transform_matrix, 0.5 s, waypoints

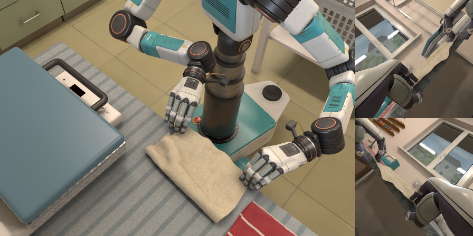R 398 247 0, 63 36 -69, 50 49 71, 25, tips 15 24 122, 21 65 123, 4 62 123, -13 62 120, -28 74 108. L 352 466 0, 73 -1 -68, -67 21 -72, 26, tips 15 -24 122, 21 -67 123, 4 -64 123, -12 -63 120, -28 -80 107. Camera 716 679 792, -33 -48 -81, -82 58 0
right matrix: -0.594 0.498 0.631 0.398 0.793 0.494 0.357 0.247 -0.134 0.713 -0.689 0.000; gripper: 0.025; thumb: 0.015 0.024 0.122; index: 0.021 0.065 0.123; middle: 0.004 0.062 0.123; ring: -0.013 0.062 0.120; little: -0.028 0.074 0.108
left matrix: -0.151 -0.667 0.730 0.352 -0.978 0.209 -0.011 0.466 -0.145 -0.715 -0.684 0.000; gripper: 0.026; thumb: 0.015 -0.024 0.122; index: 0.021 -0.067 0.123; middle: 0.004 -0.064 0.123; ring: -0.012 -0.063 0.120; little: -0.028 -0.080 0.107

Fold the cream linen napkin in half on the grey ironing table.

right matrix: -0.588 0.476 0.654 0.398 0.798 0.470 0.376 0.251 -0.129 0.743 -0.657 0.006; gripper: 0.005; thumb: 0.015 0.035 0.121; index: 0.021 0.057 0.122; middle: 0.004 0.051 0.123; ring: -0.013 0.050 0.120; little: -0.027 0.063 0.108
left matrix: -0.146 -0.640 0.755 0.352 -0.979 0.201 -0.019 0.464 -0.139 -0.742 -0.656 0.005; gripper: 0.009; thumb: 0.015 -0.034 0.122; index: 0.021 -0.059 0.122; middle: 0.004 -0.055 0.123; ring: -0.012 -0.053 0.120; little: -0.028 -0.068 0.108
